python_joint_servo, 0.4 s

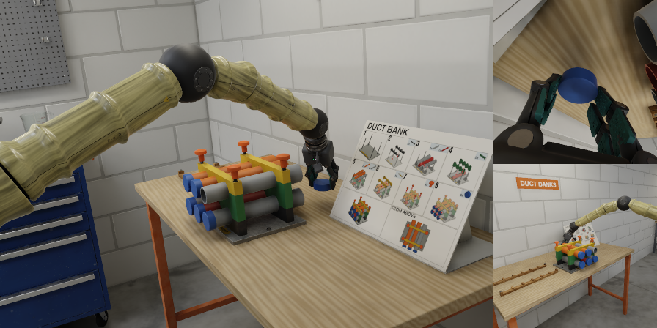R joints 116 22 5 54 3 -35 -24, 1068 -485 86, 51 10 -86, -4 100 9, 53. Torso joints 566. Base. Camera -256 -976 526, 84 48 -25, 47 -88 -10
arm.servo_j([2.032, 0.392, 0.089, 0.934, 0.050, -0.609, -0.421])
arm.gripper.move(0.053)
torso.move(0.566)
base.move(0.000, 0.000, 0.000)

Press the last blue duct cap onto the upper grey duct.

arm.servo_j([2.206, 0.430, 0.059, 1.093, 0.229, -0.508, -0.081])
arm.gripper.move(0.043)
